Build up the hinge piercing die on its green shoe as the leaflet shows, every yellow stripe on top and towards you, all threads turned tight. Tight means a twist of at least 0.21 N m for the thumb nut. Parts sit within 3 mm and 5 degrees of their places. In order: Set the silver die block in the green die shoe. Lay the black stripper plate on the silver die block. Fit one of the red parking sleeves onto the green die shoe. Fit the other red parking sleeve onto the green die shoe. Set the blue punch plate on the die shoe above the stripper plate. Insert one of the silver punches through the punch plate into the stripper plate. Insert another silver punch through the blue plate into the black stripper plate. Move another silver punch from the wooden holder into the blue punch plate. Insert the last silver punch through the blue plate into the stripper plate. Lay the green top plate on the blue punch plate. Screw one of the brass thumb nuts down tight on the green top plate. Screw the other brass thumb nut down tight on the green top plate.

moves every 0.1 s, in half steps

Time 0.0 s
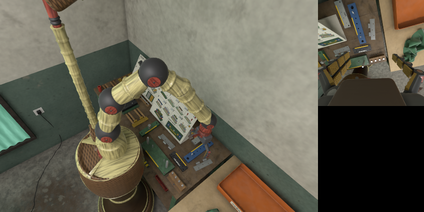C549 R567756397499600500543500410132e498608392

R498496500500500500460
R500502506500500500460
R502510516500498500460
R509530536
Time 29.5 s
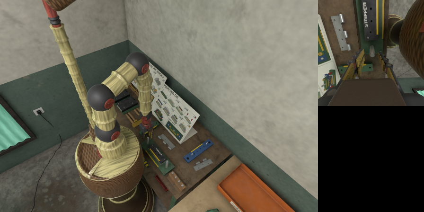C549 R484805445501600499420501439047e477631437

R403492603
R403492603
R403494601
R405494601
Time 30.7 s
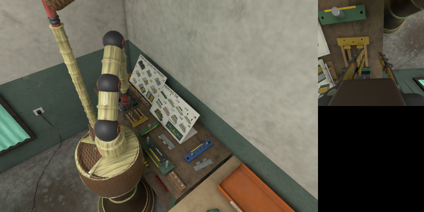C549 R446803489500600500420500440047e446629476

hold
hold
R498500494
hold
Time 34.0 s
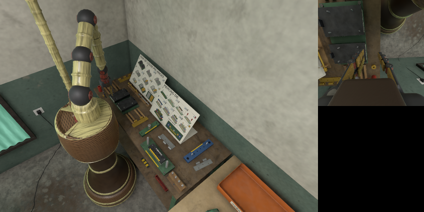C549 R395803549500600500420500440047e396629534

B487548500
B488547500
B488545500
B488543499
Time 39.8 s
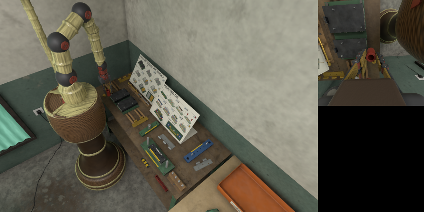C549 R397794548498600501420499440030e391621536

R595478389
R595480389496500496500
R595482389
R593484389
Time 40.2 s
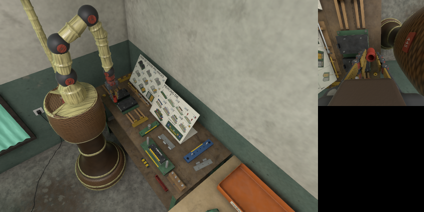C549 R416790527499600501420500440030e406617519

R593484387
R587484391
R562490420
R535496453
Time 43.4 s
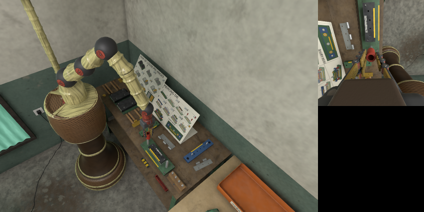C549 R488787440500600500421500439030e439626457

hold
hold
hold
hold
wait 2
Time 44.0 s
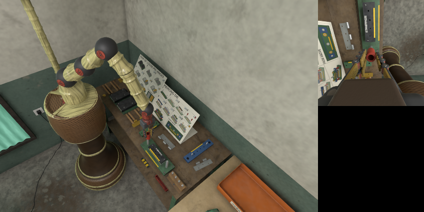C549 R488787440500600500421500439030e439627457

R496494504
hold
R496494504
hold
hold
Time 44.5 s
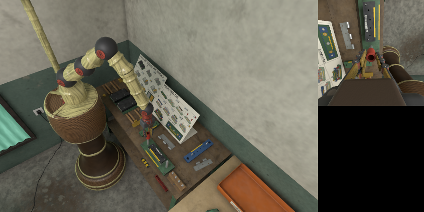C549 R488787440500600500421500439030e439626457

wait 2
R494498502500500502500
R494500504
R494502504
R496502502
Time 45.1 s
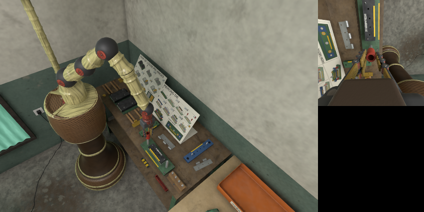C549 R487788441499600500421499439030e439627458

R496504502
R496506500
R496506500
R496508500
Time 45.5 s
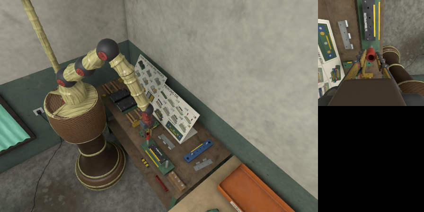C549 R487790441499600501421499439030e440628457

R496506500
R496504500
hold
hold
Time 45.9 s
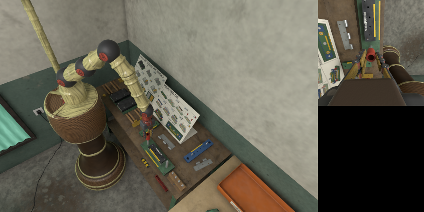C549 R487792441499600501421499439030e441629457

hold
R496506500
R496516500
R496530500
R498536500
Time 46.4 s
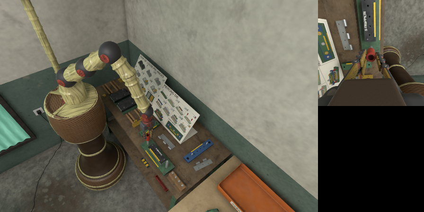C549 R487795441499600501421500439030e443632456

R496542500
R496542500
R496542500
R496540500
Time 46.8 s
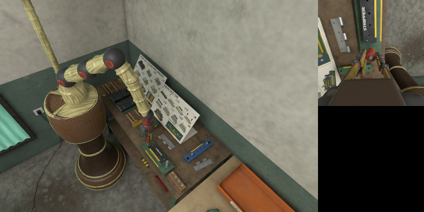C549 R487803441498600501421499439030e448639454

R496534500
R496526500
R496516500
R496508500
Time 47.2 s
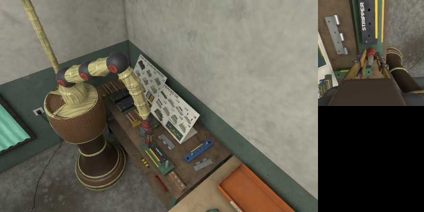C549 R487811441499600501421499439030e451644453

hold
hold
R498494500
hold
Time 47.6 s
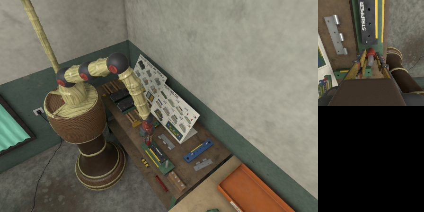C549 R487811441499600501421499439030e451644453

hold
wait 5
R496496500500500500510
hold
hold
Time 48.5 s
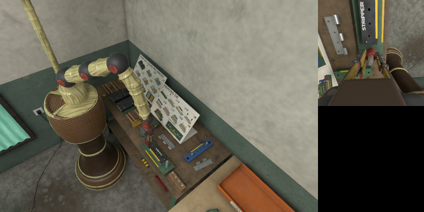C549 R487811441499600501421499439030e451644453

hold
hold
R498496502
hold
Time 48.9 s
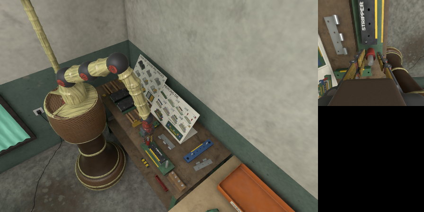C549 R487811441499600501421499439040e451644453

hold
hold
R496486500
R496472500500500500508
R494452506
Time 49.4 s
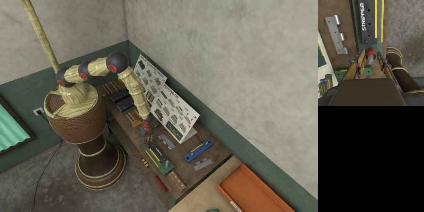C549 R487810441498600501421499439040e450643454

R491442520500498500500
R481444553500494500500
R468458585500492500500
R457470613500490500500
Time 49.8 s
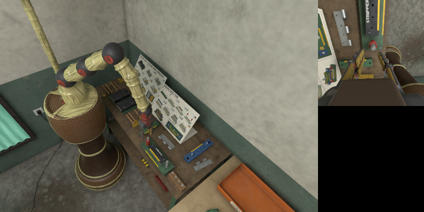C549 R485800447499600501422499437048e446633461

R454476627500488500500
R452478633500488502500
R452480633502488502500
R452482633502488500500
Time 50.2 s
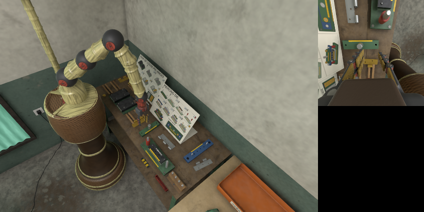C549 R476795476498600499428498431048e444626479

R450484633502486500500
R450484633502486500500
R452484635502486502500
R452486635502488502500
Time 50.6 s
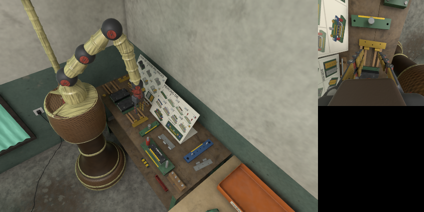C549 R466793502499600499435498424048e439622498

R454486635502488500500
R454486635504486500500
R452486635504486500500
R452486633502488502500
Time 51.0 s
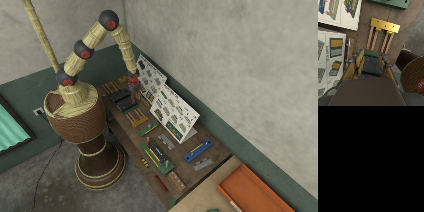C549 R458791529499600499442499419048e431620518

R454486633502488502500
R456486635504488502500
R456488635504488500500
R456488633504488500500
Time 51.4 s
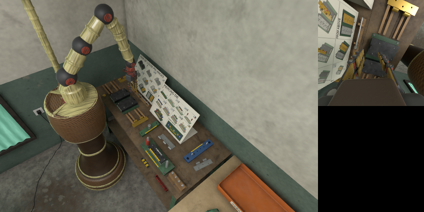C549 R449788556499600499449499414048e421620535

R456488633502488502500
R458488635502490502500
R460488635502490502500
R462490635504492500500
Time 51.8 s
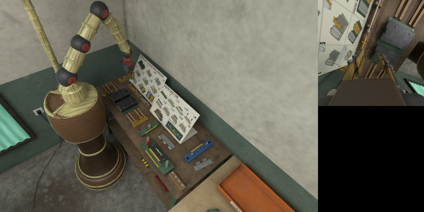C549 R441787583499600498456498410048e411623549

R466492637504494500500
R470494639
R474496639
R482498641502502502500
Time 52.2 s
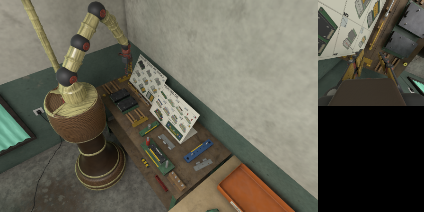C549 R435786611500600499458498409048e404629561

R492504640502508502500
R508510638504518500500
R522518633504526500500
R544526625502536500500
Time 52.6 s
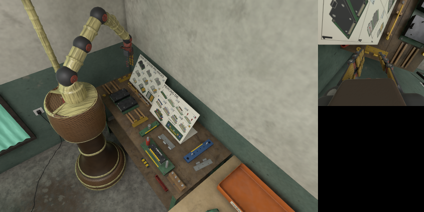C549 R436789638499600498449498414048e403643573

R559536614502544500500
R569546592504546500500
R566552568504540500500
R551554541504530498500
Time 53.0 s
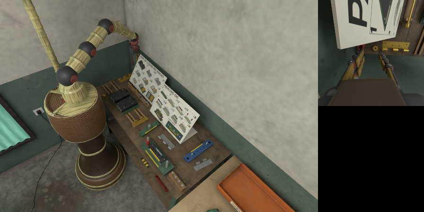C549 R448798658498600498426497432048e409667582

R531552519504518498500
R514542506504510498500
R506526500
R502516496
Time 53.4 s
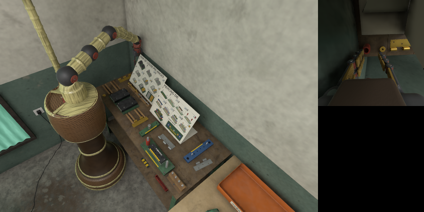C549 R452807661498600499421498439048e411679584

R502508496
hold
hold
R498496496
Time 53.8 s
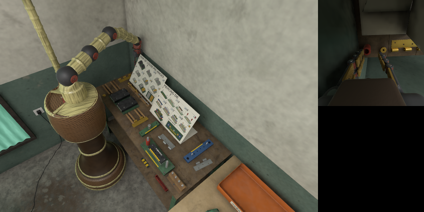C549 R452809661499600500421499439048e411680584

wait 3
R500496496
R500496494
R500496492
R500494492
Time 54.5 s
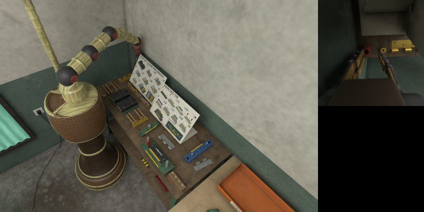C549 R453809661499600500421499439048e411679584

hold
hold
hold
R498496498500500500495
R500496498
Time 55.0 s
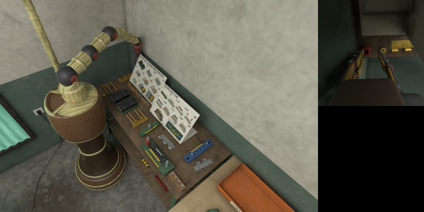C549 R453809661499600500421499439048e411679584

R502498498502500498500
R506498496
R506498496502500496500
R506496500
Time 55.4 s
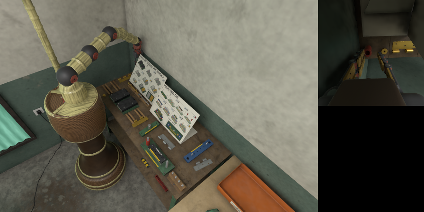C549 R454809661501600501421501439043e411679584

R504498500502500496500
R504498500
R504498498504500498500
R504498498504500498500
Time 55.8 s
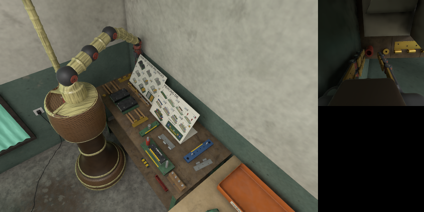C549 R455810662502600502421503439043e411679584

R504498498
R504500498502500496500
R504500498
R502502498
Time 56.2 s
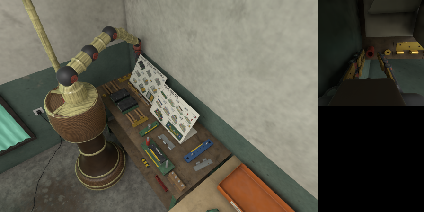C549 R456811662504600503421505439043e411679584

R502504498
R502508496
R500508496
R498508496
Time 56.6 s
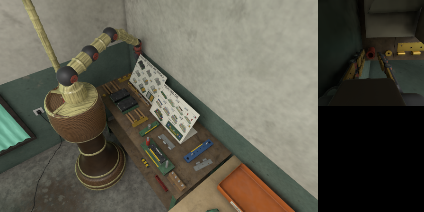C549 R457813662504600503421505439043e412681584

R498508496
R498508496
R498508496
R498508498
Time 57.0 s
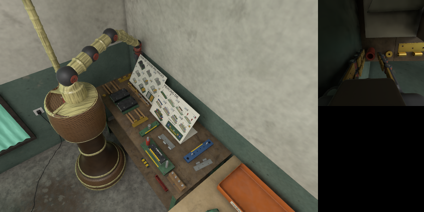C549 R456816662504600503421505439043e412683584

R498508498
R498506496
R500504496
R500502496
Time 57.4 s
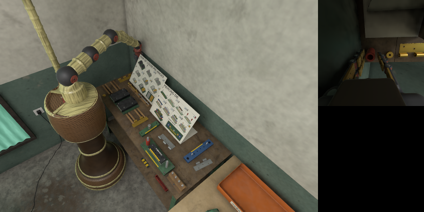C549 R457818662504600503421505439043e412685584

hold
hold
hold
R498494496502500498460
R498494496502500498460
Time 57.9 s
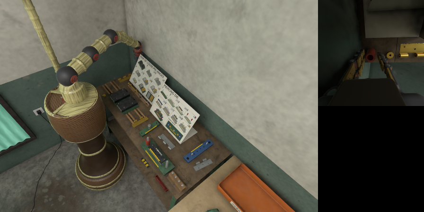C549 R457818662505600504421506439043e412685584

R498496496500500500460
R498496496
R498496496500500500460
hold
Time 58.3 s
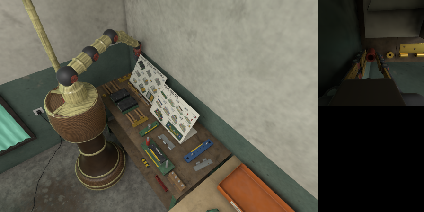C549 R457818662505600503421506439031e412685584

R498496496
hold
hold
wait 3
R498484496
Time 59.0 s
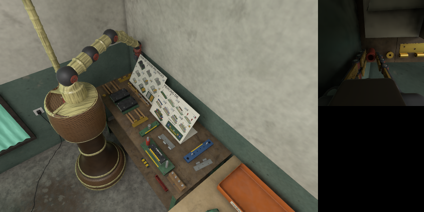C549 R456818662505600503421506439030e412685584

R496466494500498500500
R486436488502494500500
R471416479500490500500
R443406456500480500500
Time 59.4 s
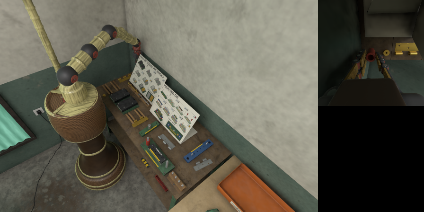C549 R454809660505600504423506436030e410673583

R422412434498470500500
R415422412498464500500
R423436398498464500500
R443446382496470502500
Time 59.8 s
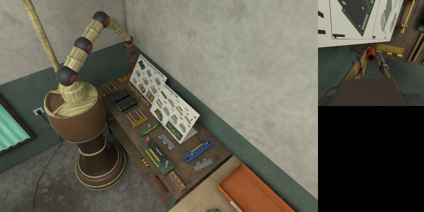C549 R438794645505600506439508421030e402647575

R462454371496476502500
R486464362496484502500
R500472358496492502500
R516478357
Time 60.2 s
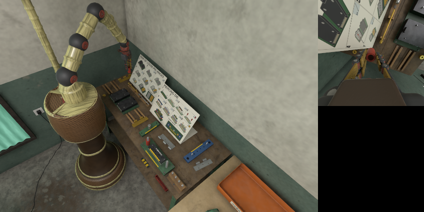C549 R434787619503600505449506414030e402630563

R524482359496502502500
R532486359496506502500
R538488361496508500500
R542490363498508500500
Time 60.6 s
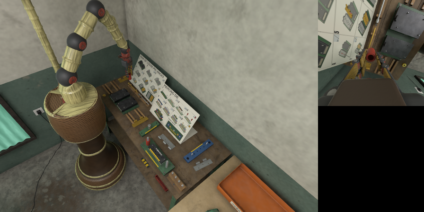C549 R439784591502600504447505416030e407621549

R544492365498508500500
R546492365496508500500
R548492365496508500500
R550492363496508500500
